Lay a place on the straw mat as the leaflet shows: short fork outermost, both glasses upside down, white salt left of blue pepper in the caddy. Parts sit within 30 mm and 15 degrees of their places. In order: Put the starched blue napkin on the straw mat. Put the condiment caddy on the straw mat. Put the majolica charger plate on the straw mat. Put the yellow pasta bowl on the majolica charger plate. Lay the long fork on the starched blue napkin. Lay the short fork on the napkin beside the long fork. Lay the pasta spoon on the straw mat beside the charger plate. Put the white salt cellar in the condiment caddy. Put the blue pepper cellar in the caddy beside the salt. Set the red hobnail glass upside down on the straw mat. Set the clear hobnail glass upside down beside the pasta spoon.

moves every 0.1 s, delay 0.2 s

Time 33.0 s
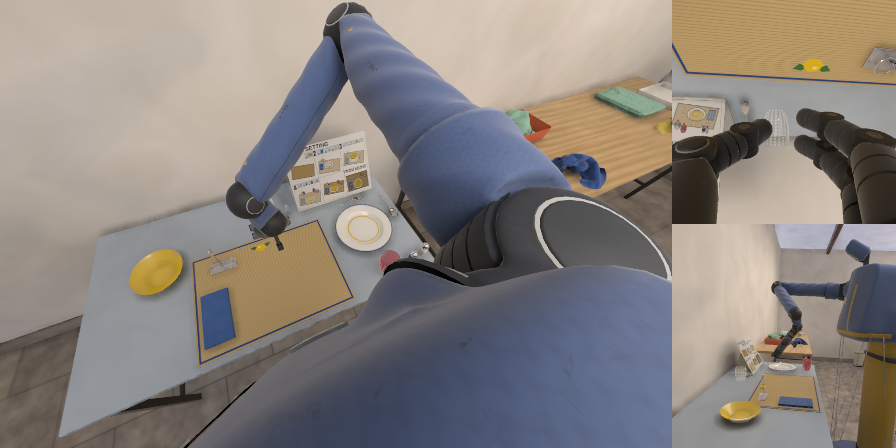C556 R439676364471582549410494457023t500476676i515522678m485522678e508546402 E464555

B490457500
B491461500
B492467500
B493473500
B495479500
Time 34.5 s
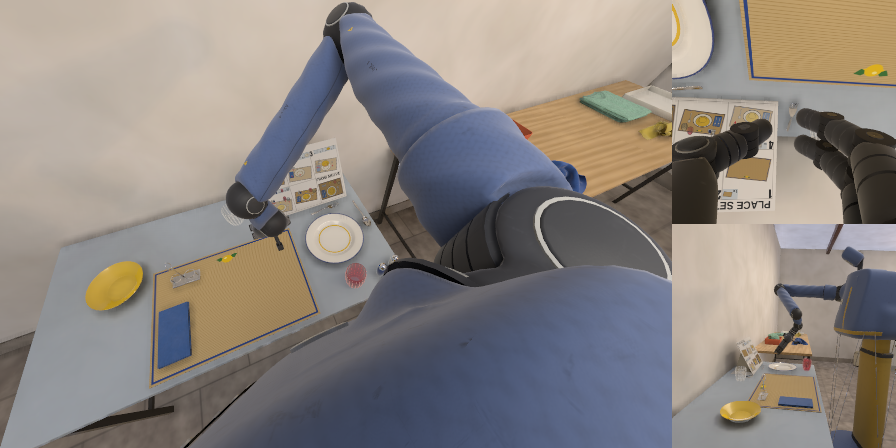C556 R439676364471582549410494457023t500476676i515522678m485522678e508546402 E464555

E597500
E616500
E617500
E600500
E567500
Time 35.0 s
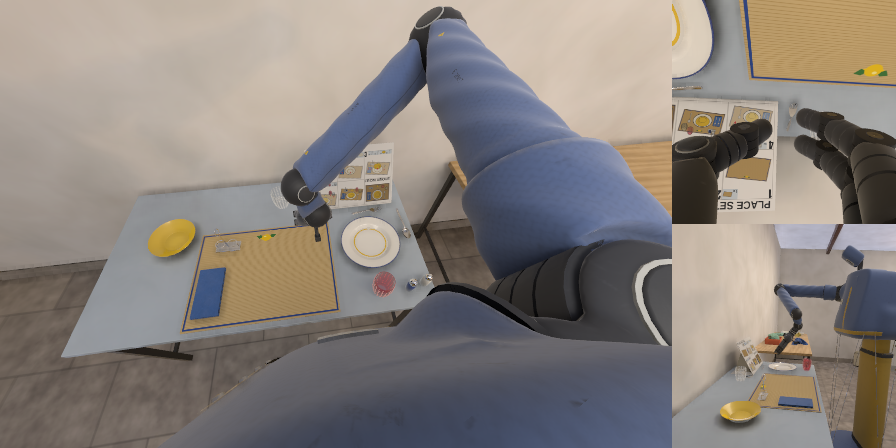C556 R496676378492582557400494495023t500476676i515522678m485522678e574546385 E487555

hold
hold
hold
hold
hold
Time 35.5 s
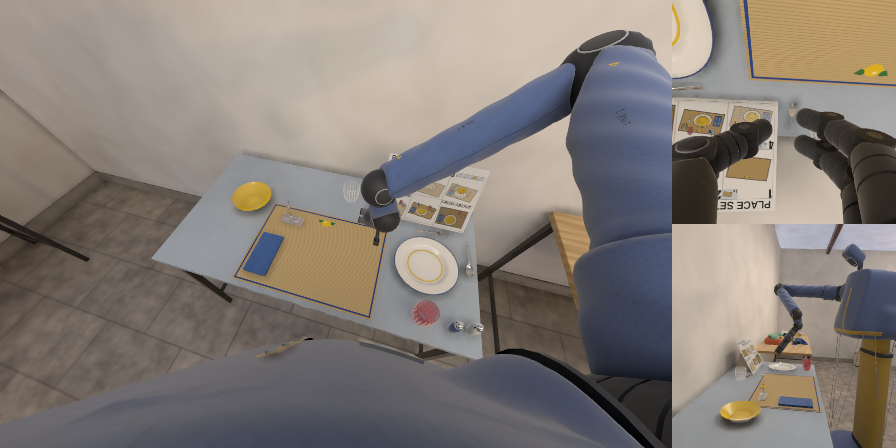C556 R539676372509582557403494524023t500476676i515522678m485522678e616546357 E504555

hold
R505500494500495498500t500497500i500503500m500503500
R512501488500489495500t500492500i500509500m500508500
R522502482499483492500m500508500
R527503478499480490500
R528504477499479490500e562508462
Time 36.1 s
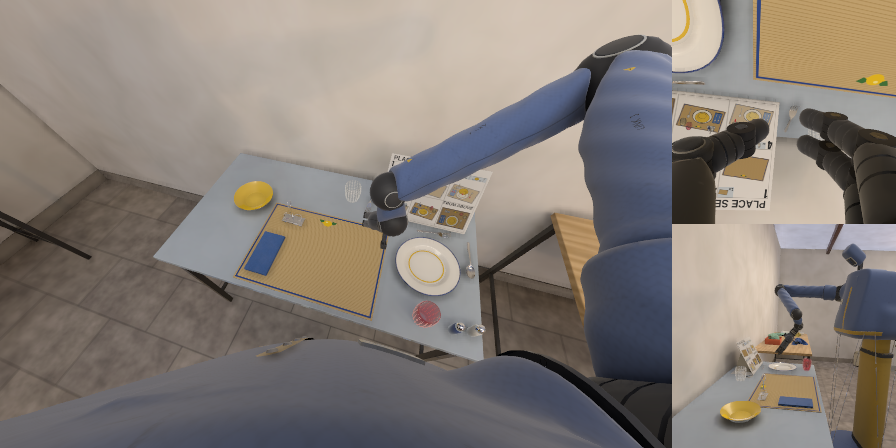C556 R546677367506582557400502507038t500469676i515530678m485529678e625547353 E504555

R525505478500480491500e563509456
R523505481500482492500e565512450
R522505481500483492500e565516443
R521505481500484493500
R520505482500485493500
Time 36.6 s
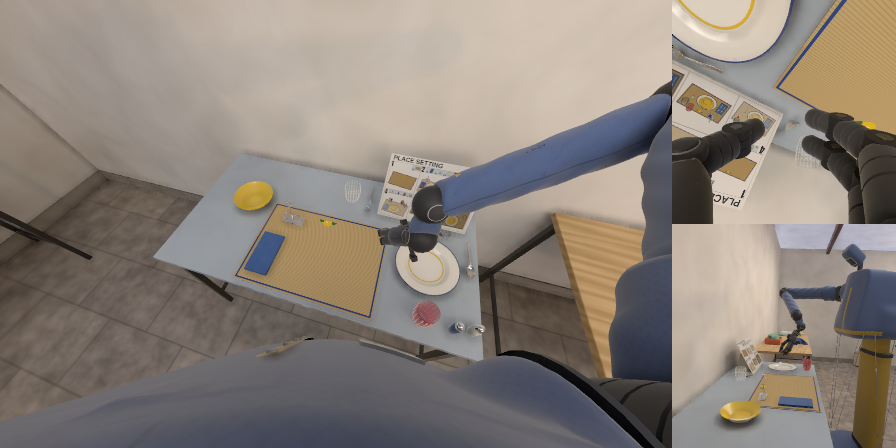C556 R558680358501582558404517477040t500468676i515531678m485531678e652551333 E504555

R521505482500485493500
R520505482500484494500
R521505482501484494500e550516421
R522506482501484494500
R522506483501485494500
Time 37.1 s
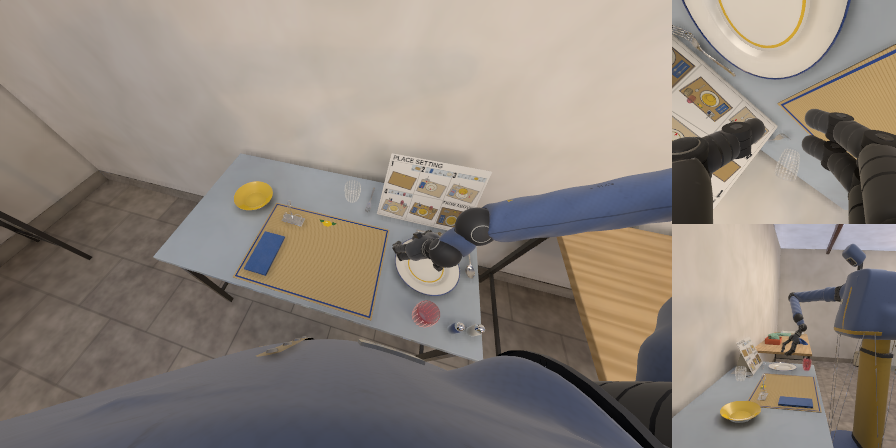C556 R569684349496582557417529452040t500468676i515531678m485531678e677559303 E504555

R523507481501484494500
R526509479502482493500
R529510477503481492500e525503425
R532511475503479491500
R534514473503476490500
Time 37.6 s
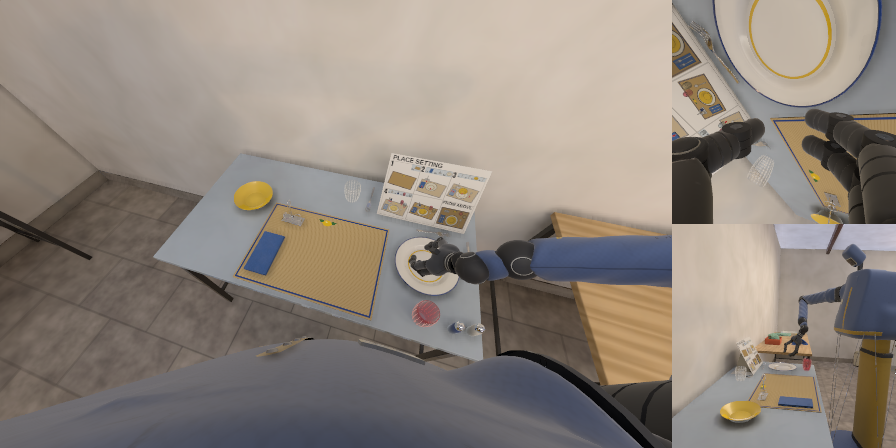C555 R583689340490582556440540431040t500468676i515531678m485531678e691563270 E504555

R536517472503474489500
R537519471504473488500
R537522471505471487500
R535524474505470486500
R530526477505471487500
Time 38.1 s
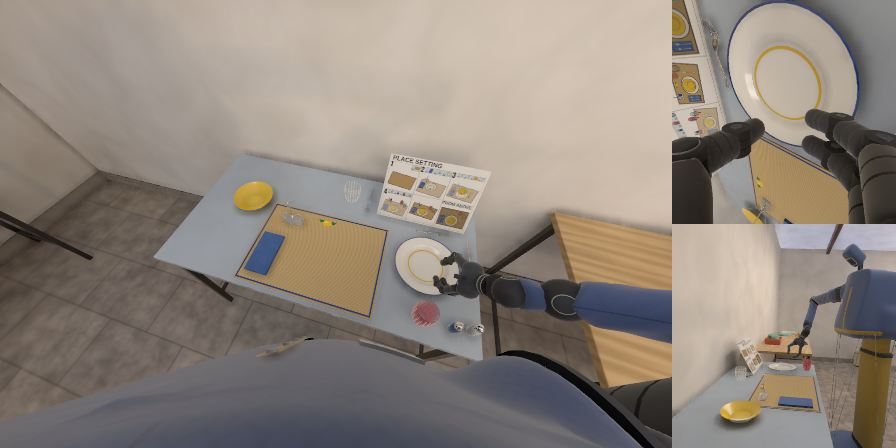C555 R601699326481582554486552416040t500468676i515531678m485531678e697561236 E504555

R524526482505473488500
R519525485505475489500
R512519489504481492500
R506512493502488495500
R502504497
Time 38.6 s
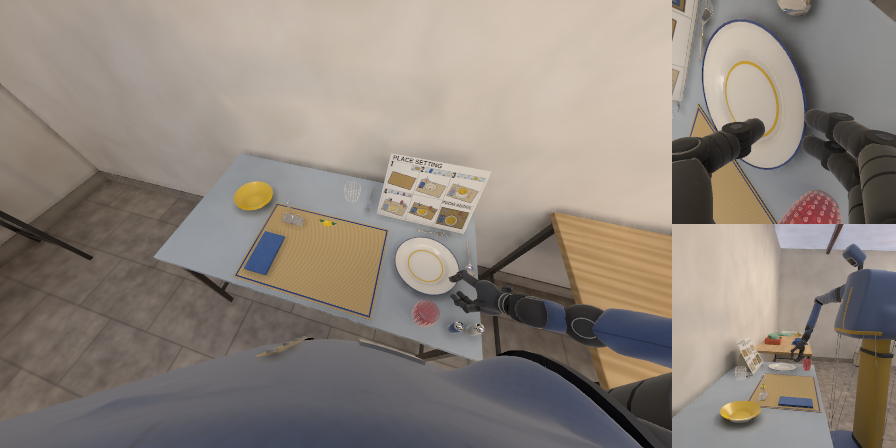C555 R613712317473582551534557426040t500468676i515531678m485531678e697561228 E504555

hold
hold
hold
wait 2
R500499500
hold
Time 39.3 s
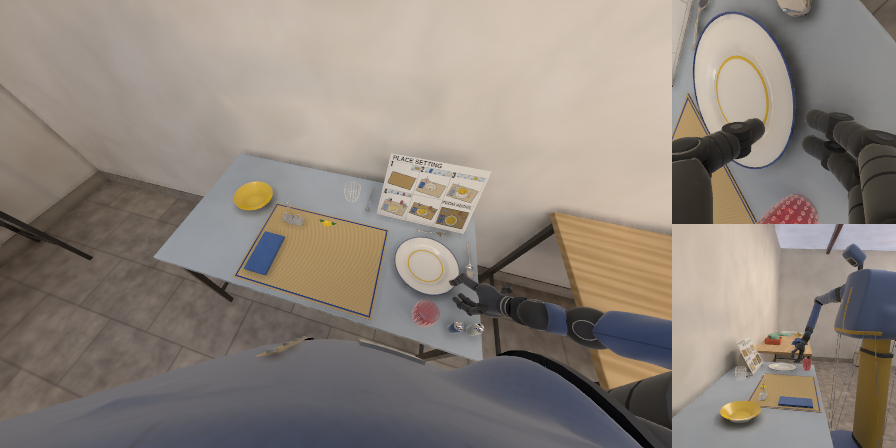C555 R614713316473582550539557428040t500468676i515531678m485531678e697561228 E504555

hold
hold
R499500500
R498502501e499503502
R498504502501500499500e499504503
R498504501
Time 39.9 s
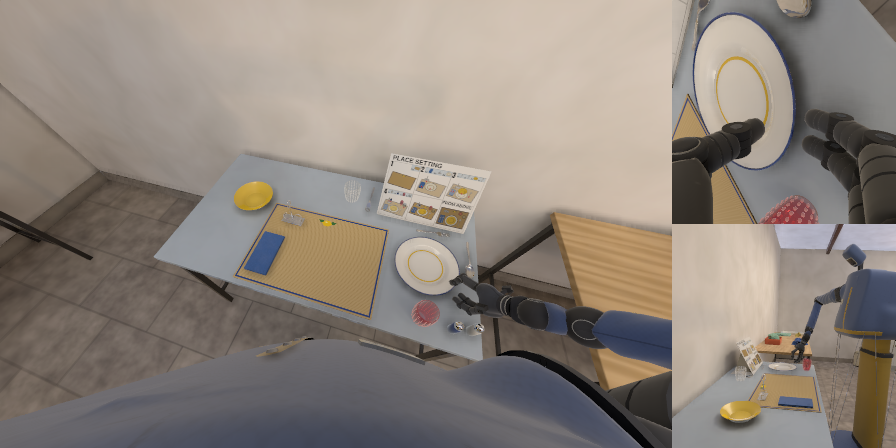C555 R614714317473582550539557428040t500468676i515531678m485531678e697561229 E504555

R499504501
R498504502
R498504502
R498503502
R498503501e499504500
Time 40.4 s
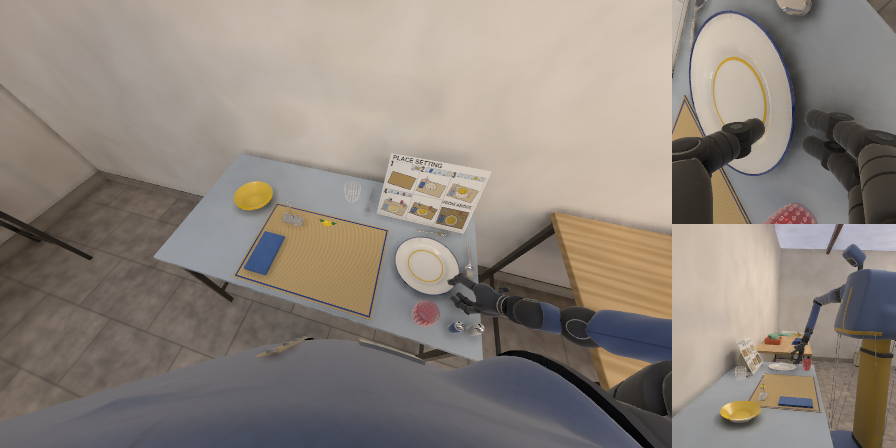C555 R614716318473582551539557428040t500468676i515531678m485531678e697563232 E504555

R498504501
R498505500
R498505501
R499503502
R499504501
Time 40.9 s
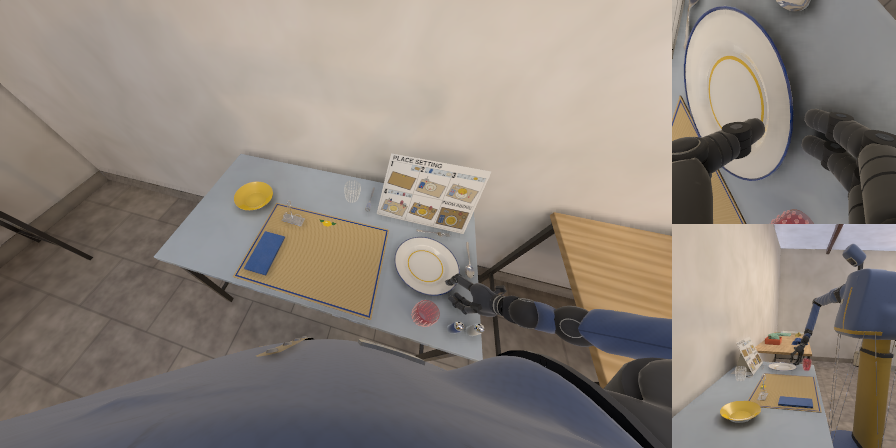C555 R613719319473582551539557428040t500468676i515531678m485531678e696566234 E504555

R499504500
R499504499
R499504499
R499499499
hold
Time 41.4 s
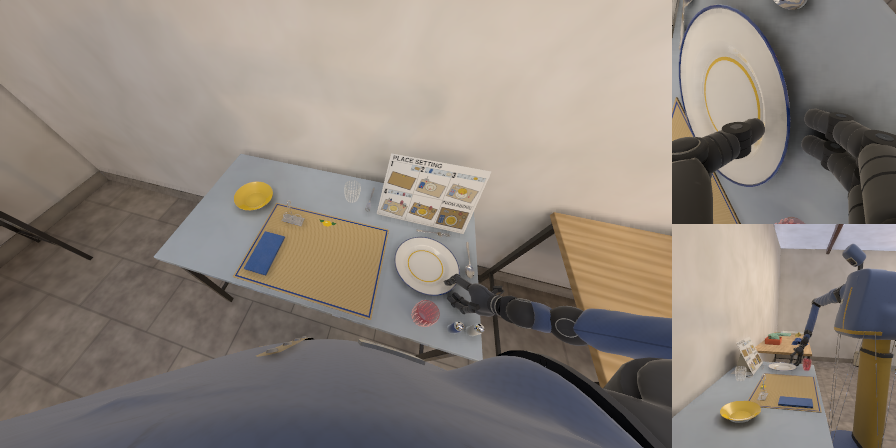C555 R613722320473582551539557428039t500468676i515529678m485529677e696568236 E504555

R499498500
hold
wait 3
R496498503
R494498508t500504500i500496500m500496500
R492498512t500505500i500495500
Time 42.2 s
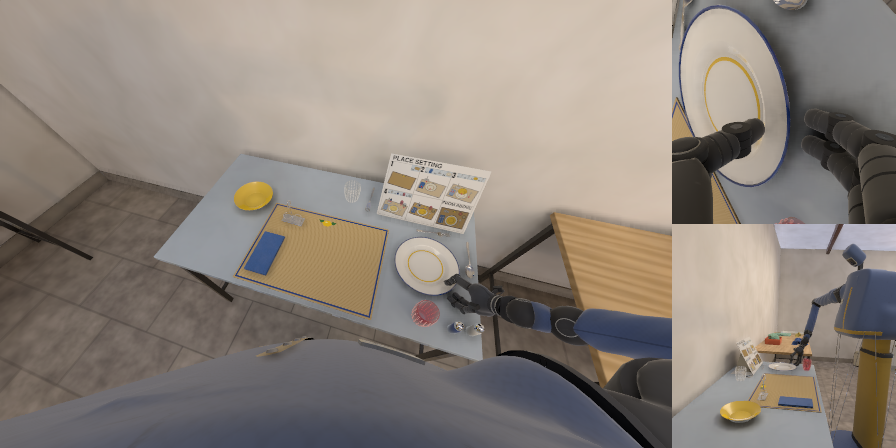C555 R613722320473582551539557428039t500468676i515530678m485530678e696568236 E504555

R491498514i500495500m500496500
R491498514t500505500i500495500m500496500
R493498513t500505500i500499500m500501500
R495497508t500505500m500500499
Rt500505500m500500499
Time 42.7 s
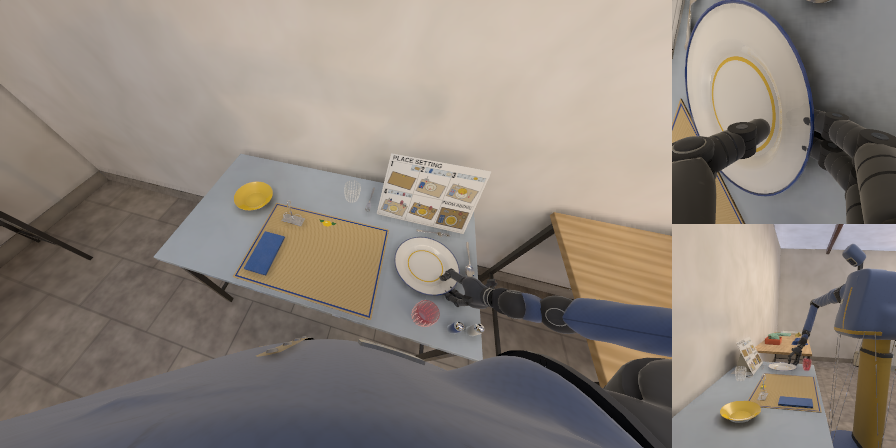C555 R609722327473582551539557428029t500477676i515527679m485528678e695570242 E504555

Rt500504500m500499500
Rt500504500m500500501
Rt500504500m500500501
Rt500504500i500498499m500500499
Rt500504500m500499499
Rt500504500
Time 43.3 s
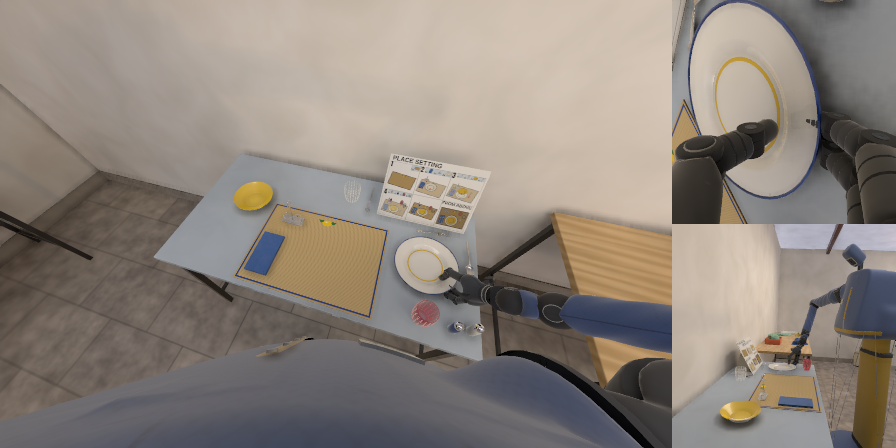C555 R609721328473582551539557428022t500485676i515529679m485530678e695571242 E504555

Rt500504500i500498499
Rt500504500
Rt500504500
Rt500504498i500494499m500495499
Rt500512493i500486496m500487496
Rt500520488i500479493m500480494
Rt500519489i500480493m500481494
R499497499501499500500i500482494m500483495
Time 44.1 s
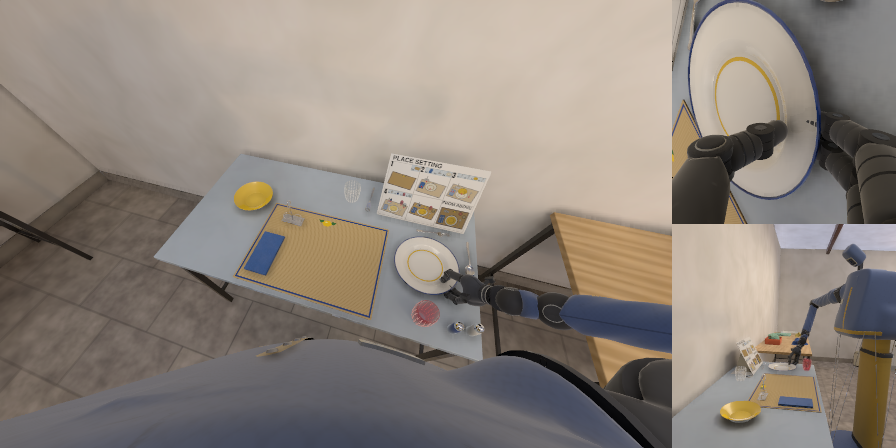C555 R609721328473582551539557428003t500497672i515523677m485524677e695571242 E504555

R499492499502499501500t500515492
R500487498503500502500i500482493m500483494
R500483498505500503500t500516492i500482493
R500482496507500504500t500517491
R500480495511500506500
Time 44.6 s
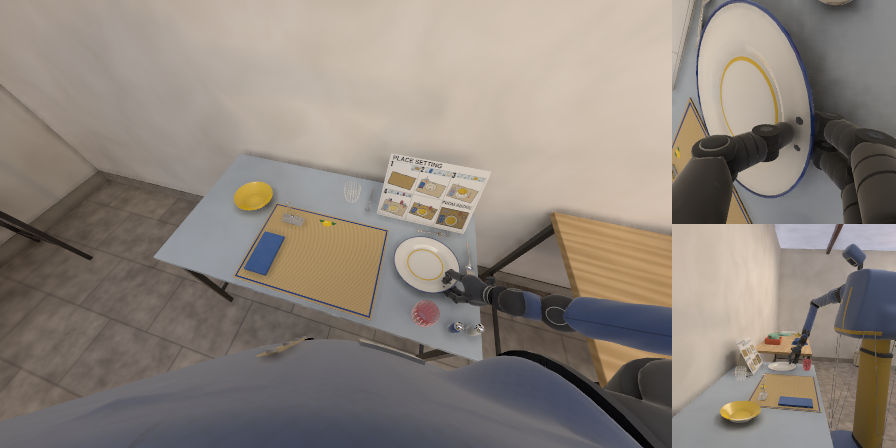C555 R609718328471579554538561430000t500499672i515520677m485521677e696569238 E504555

R501479494515500508500
R502478493517500510500t500518490i500482494m500483494
R503477493519500510500
R502476494520500510500
R502476495520500510500t500520488m500483494
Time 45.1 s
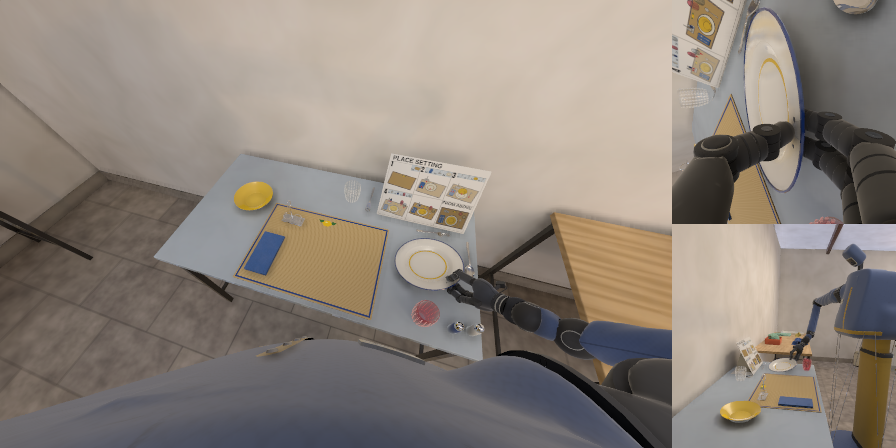C555 R609708326462561569529579446000t500499673i515518676m485520676e696567231 E504555

R501474496520500511500
R500472495520500511500
R497470496520500511500t500522485i500484494m500484494e496523519
R494470499519500510500e495526519
R484471504516498509500e495525513
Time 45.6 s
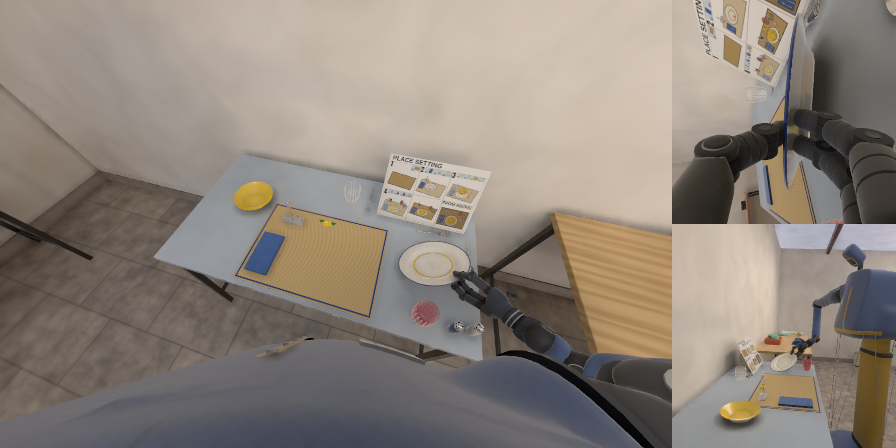C555 R610693324453525585512597478002t500495676i515519677m485520676e695573234 E504555

R474474505512495507500t500525483m500485495e495521509
R461476507509492505500
R450479509506490503500
R442483510504489502500
R441486511503488502500
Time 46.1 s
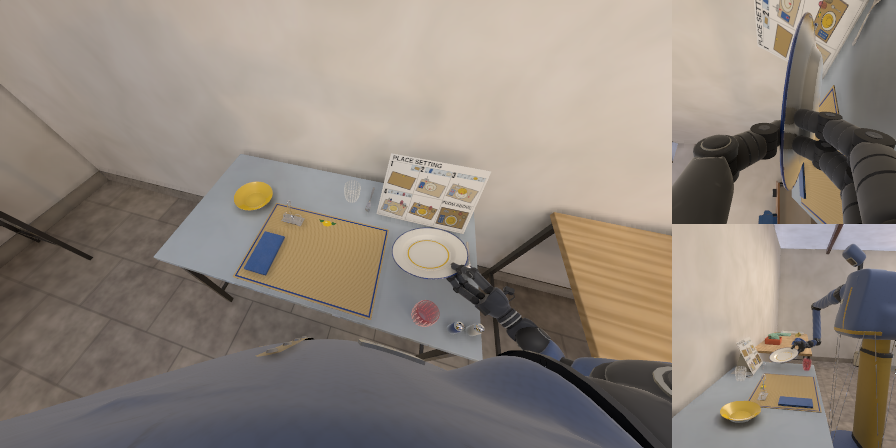C555 R597682327444507583504600494001t500495676i515519676m485520676e694580239 E504555

R439489511502487502500
R440491510502486501500e493514529
R439493511502486501500t500526483i500484495e491516536
R438494512501486501500
R438496511501486501500
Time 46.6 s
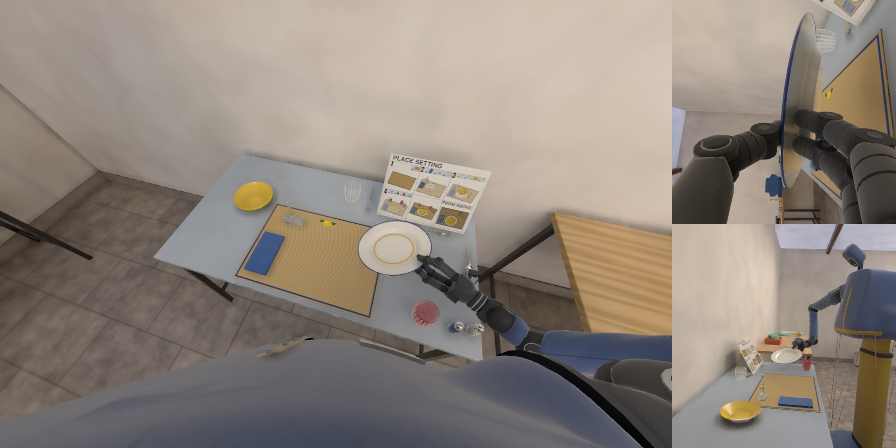C555 R566677332428505569504600497002t500495676i515519676m485520676e691586252 E504555

R438497511501486501500
R439499511501486502500t500527482e481521546
R439501511501486501500e477521550
R438504511501487501500e474523550
R439506511501489501500e471524549
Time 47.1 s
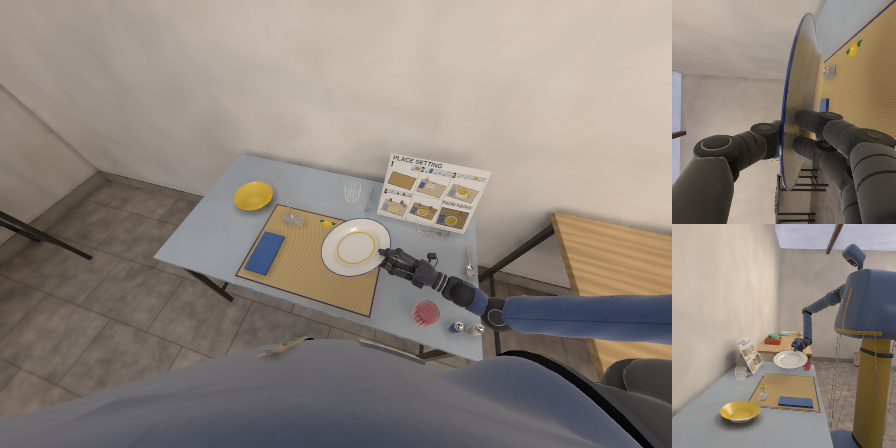C555 R534676337413505549504600497001t500496676i515519677m485520676e683596274 E504555

R442510510501490500500
R446513509500491499500
R457516507499493496500
R469518505498495493500e480505529
R482520503497497489500t500527481i500485496m500485496
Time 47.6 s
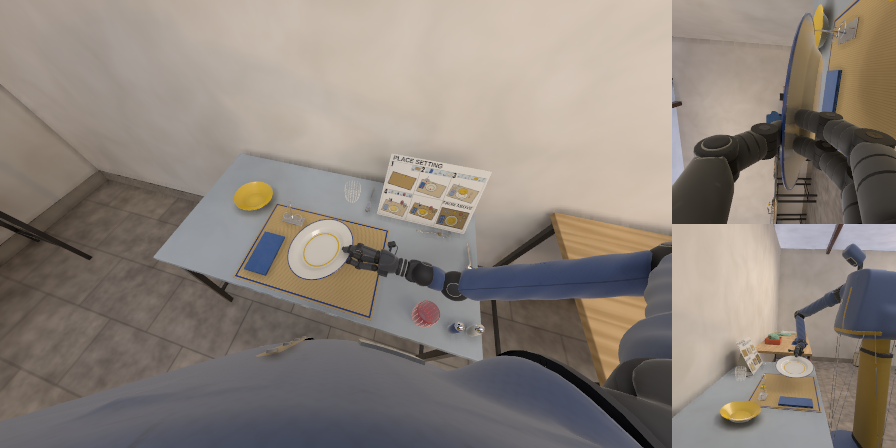C556 R505683342406507532507600497001t500496676i515519677m485520676e668607296 E504555

R489523501496498486500
R495524499495499483500
R498524499495500482500
R498522500495500482500e491486521
R497521500494500483500e488486524
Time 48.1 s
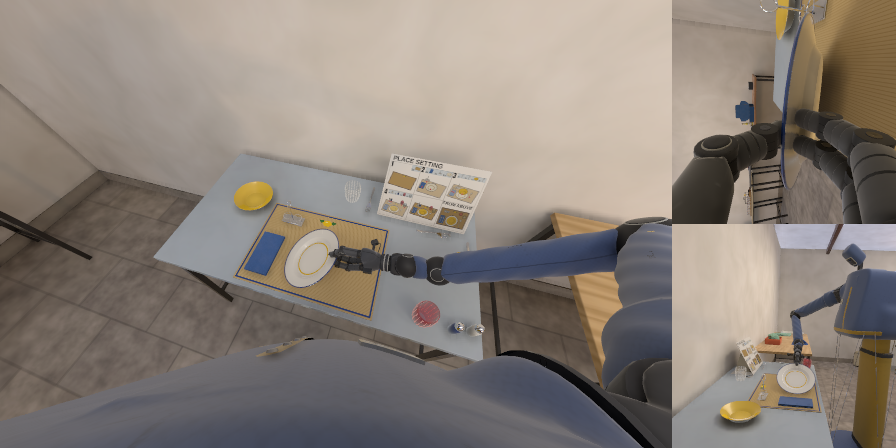C556 R498696343410533527532594491000t500497675i515520677m485521677e663602307 E504555

R497520500494500483500i500483495m500484495e486487525
R498520500495500483500e483487527
R498520499496500484500
R498518499496500486500
R499516500497500490500t500521486i500482494m500482494
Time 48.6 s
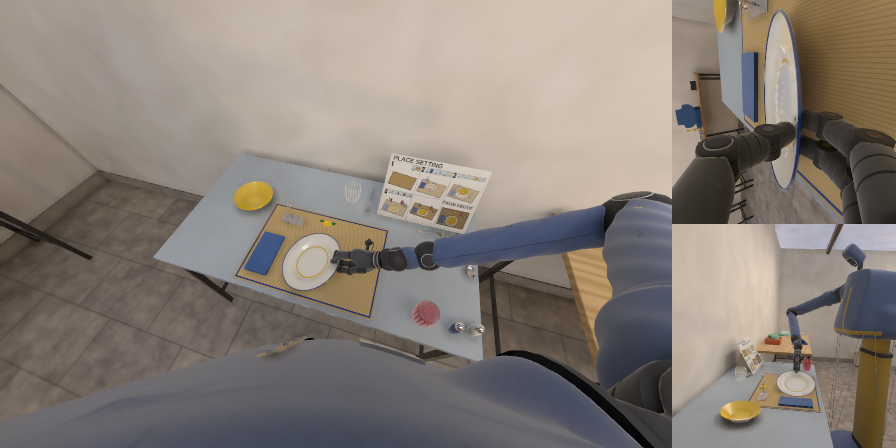C556 R498708343424561523559579483000t500501672i515520678m485521677e655596320 E504555

R498512500498500493500
R498511499498500495500
R498511499499500496500
R499511500t500518487i500480493m500481493
R499510499
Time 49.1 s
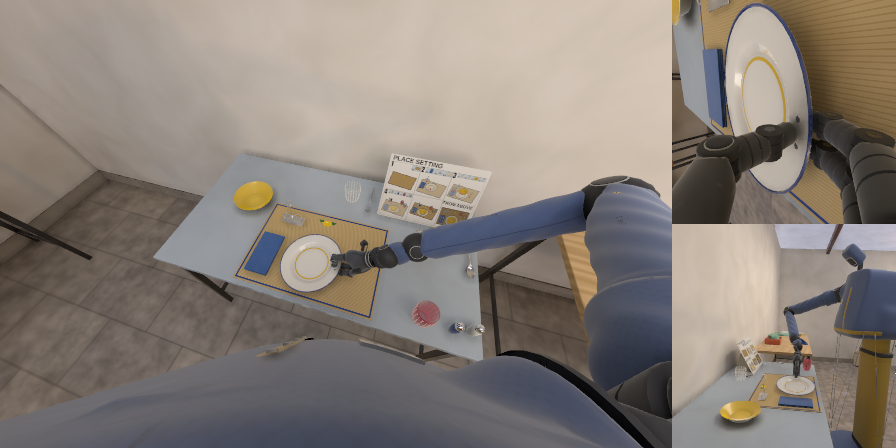C556 R498716343434572520569569479000t500503671i515521678m485522678e649596327 E504555

R499506499
hold
hold
hold
R498500499t500509495i500489497m500490497
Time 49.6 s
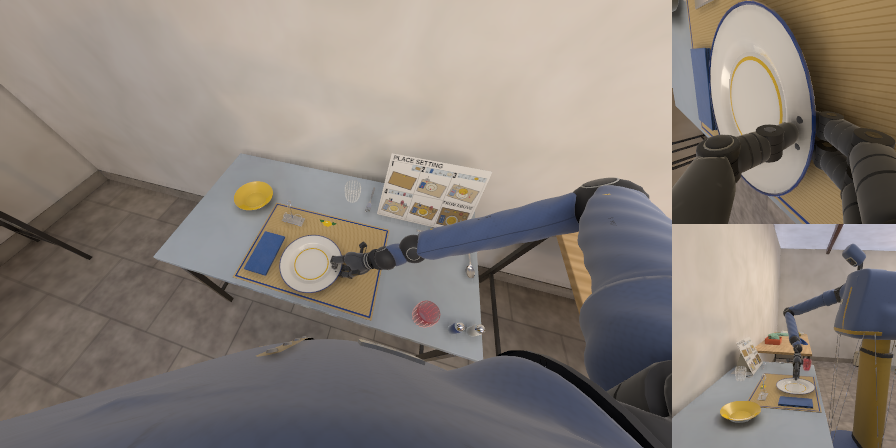C556 R498719343434573520570569479000t500503671i515522679m485522678e648598327 E504555

Rt500500501i500499500m500499500
Rt500498500i500501500m500501500
Rt500497500i500502500m500502500
Rt500496500i500502499m500502499
Rt500486502i500505499m500506499
Rt500477504i500508498m500509499
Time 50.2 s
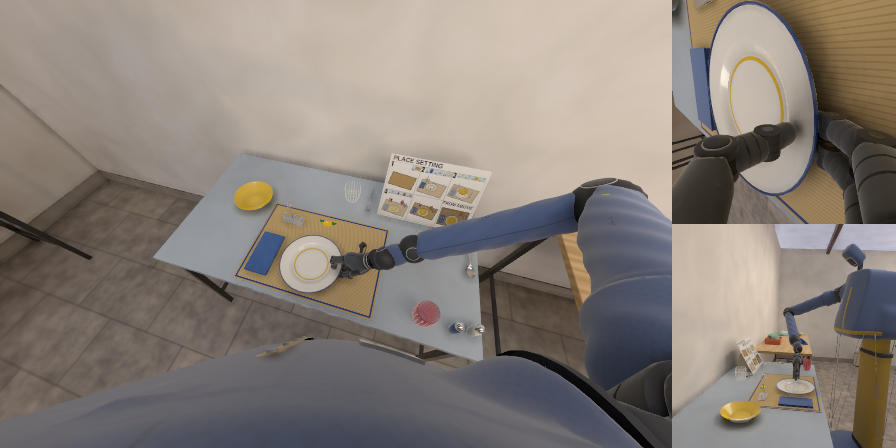C556 R498720343434573520570569479005t500500671i515527680m485527679e648598327 E504555

Rt500478504i500507498m500509499
Rt500485502i500505498m500507499
Rt500493501m500506500
Rt500497501i500501500
Rt500498501m500505501
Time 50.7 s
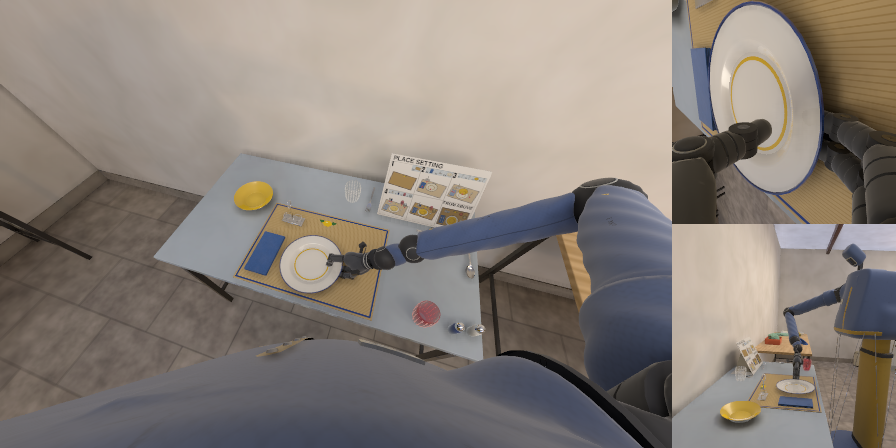C556 R498719343434573520570569479038t500474676i515535677m485535677e648598327 E504555

Ri500500501
Ri500499500
Ri500499500m500505501
Ri500498500
Ri500498501m500505502
hold
Ri500498500
Ri500498500
Ri500497500
hold
Rm500506501
hold
Ri500497499
Rm500507501
hold
Ri500497499
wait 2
Ri500497499
Ri500496499
R502500498m500508501
R509500496
R515500494
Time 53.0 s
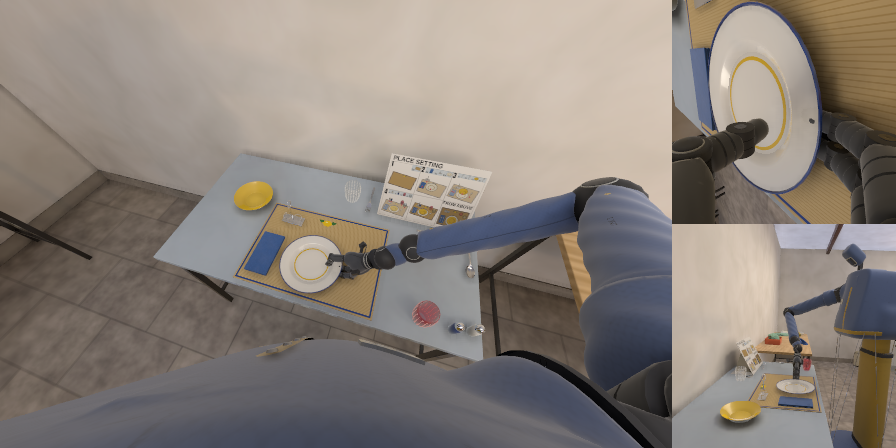C556 R498719343434573520570568479039t500472677i515533678m485534678e648598327 E504555

R518499493500500499500e519501480
R519499493e521503476
R518498494i500500501e519499480
R515491495i500499501
R511479496i500497500
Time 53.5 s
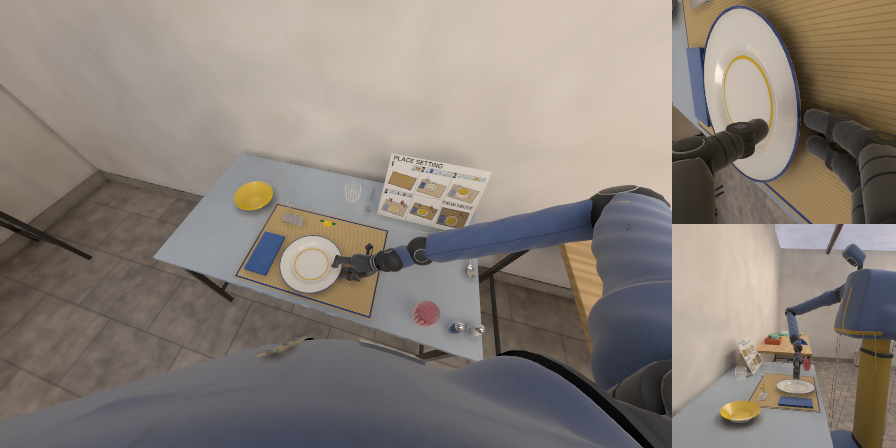C555 R507719341435573520570568479039t500472677i515530678m485537678e656598318 E504555

R505469500i500497500m500498500
R498465506500499500500m500492499
R491464512m500489499
R484461520499498499500m500490499e493472520
R479460525499497499500m500492500e486470527
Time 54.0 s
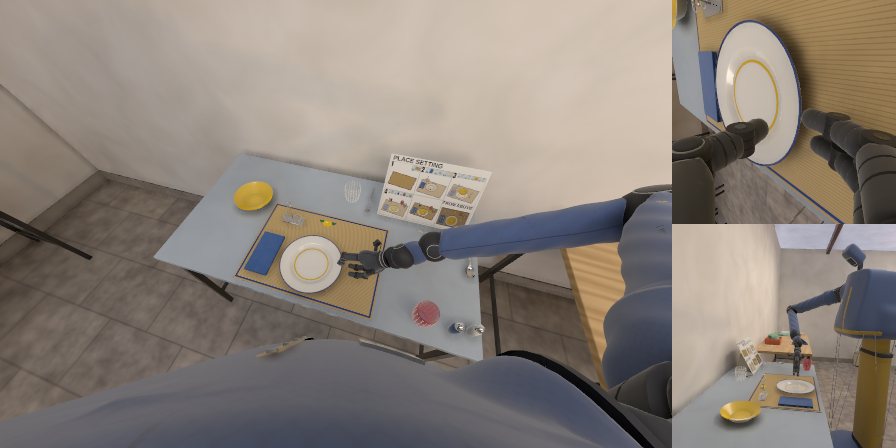C555 R509707342435573519570568480037t500472677i515527678m485536678e661589317 E504555

R474458530500497499500e482469530
R472458533500497499500
R469461536500497498500
R466466539499497498500
R465473542499497498500e466477533
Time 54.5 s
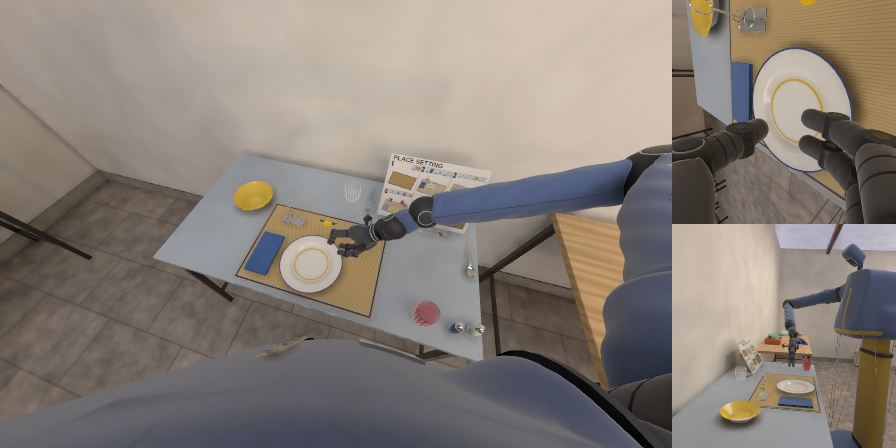C556 R498686356435574516572567482032t500472677i515527678m485527678e650574333 E504555

R463478544500497499500e462480532
R463482544500497499500
R462486545500498499500
R462489545500498499500
R462492545501497499500
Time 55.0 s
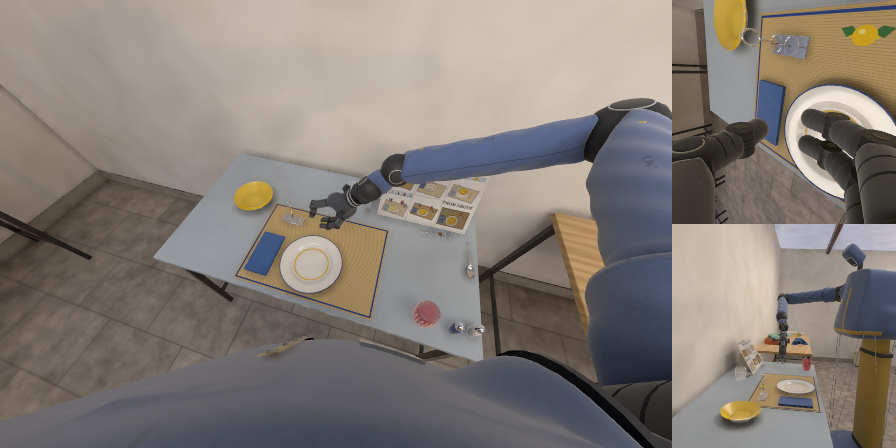C556 R480674379436576512574565485032t500472677i515527678m485527678e630565349 E504555

R462494546501497498500e453495524
R461497546501498498500e450497523
R461500546500498499500e449499521
R462504546500497499500
R462508545501497499500
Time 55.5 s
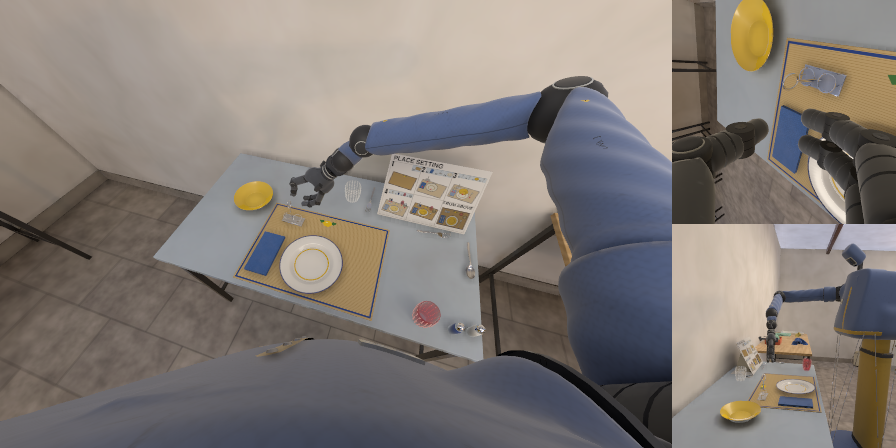C556 R460672403437577508577563489032t500472677i515527678m485527678e606562361 E504555

R462513545501498499500
R464520543501498498500
R467527540501497498500
R470534536501497499500
R474541531501498499500
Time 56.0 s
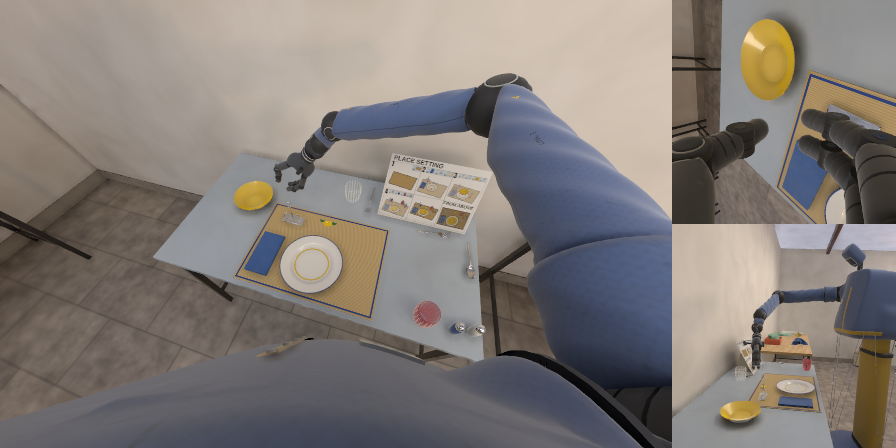C556 R442679426439579504579562493032t500472677i515527678m485527678e576567367 E504555

R480545524502498498500
R486541517
R491532510501499499500
R495519505
R499508501
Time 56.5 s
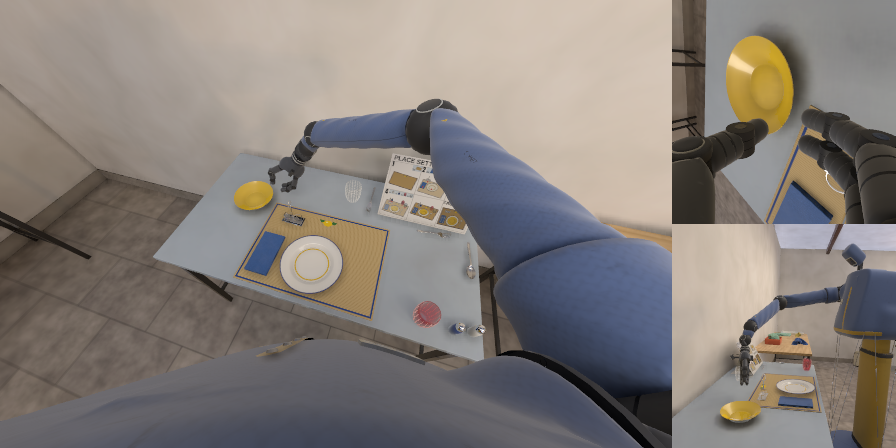C556 R431700440440580501580560497032t500472677i515527678m485527678e552581366 E504555

R500502499
hold
hold
hold
R496507501
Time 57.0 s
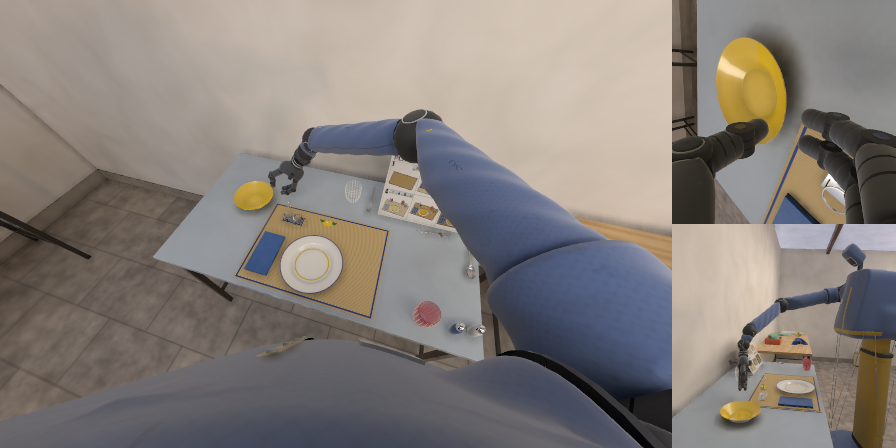C556 R430703441440580501580560498032t500472677i515527678m485527678e550583366 E504555

R493516502501501500500
R489523502
R488524502
R486521501
R486517500
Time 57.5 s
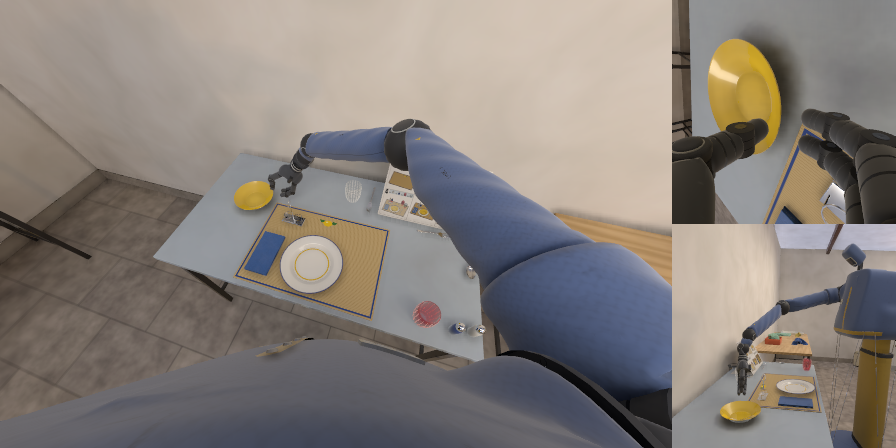C556 R426713443440580501580560497032t500472677i515527678m485527678e542590363 E504555

R486510499
R487505499
R488502499
R488501499t500504500i500496500m500495500
R488500499t500505500i500495500
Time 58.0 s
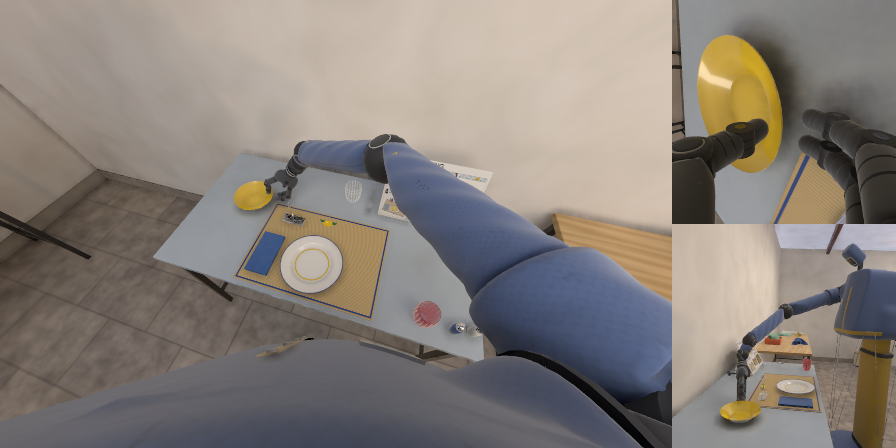C556 R420718443440580502580560498032t500472677i515527678m485527678e530595360 E504555

R489499499t500505500i500495500m500495500
R493498499t500505500i500495500m500495500
Rt500505500i500495500m500495500
Rt500505500i500495500m500495500
R500499498t500505500i500495500m500499500
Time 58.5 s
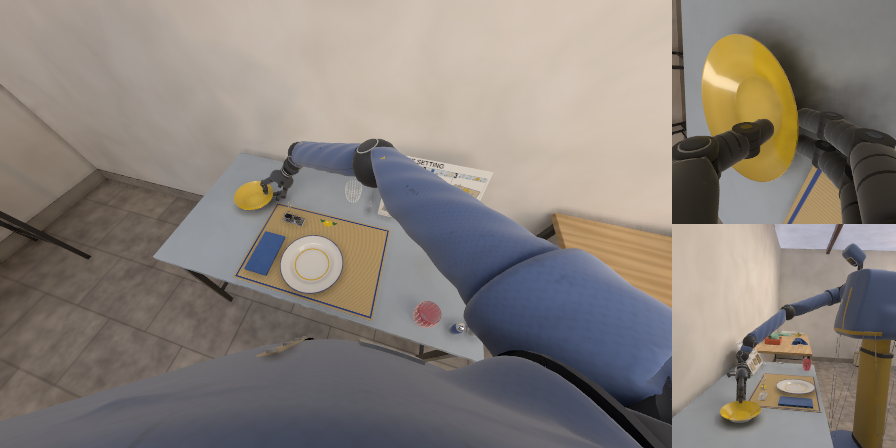C556 R416718443440580502580560498017t500480677i515520678m485520678e525596358 E504555

Rt500505500i500500499
Rt500505500i500501499
Rt500505500
R500498498t500505500
Rt500502500m500498499
